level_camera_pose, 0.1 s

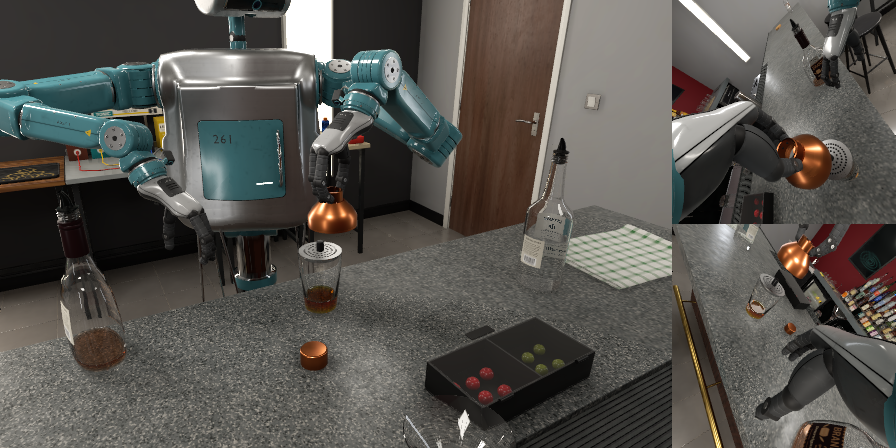R -272 366 789, 0 100 0, 86 0 -50, 85, tips 15 -3 125, 21 97 126, 4 96 126. L -7 251 774, 0 100 0, 63 0 78, 28, tips 17 -24 124, 18 -69 125, 3 -66 125. Base. Camera 496, 0 37 93, 100 0 0
R432591447500600500586500450085t500500500i500500500m500500500 L498563444500600500563500578028t500500500i500500500m500500500 B500500500

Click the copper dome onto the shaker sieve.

L492560446500600500563500578013t502459482i502528489m501514494
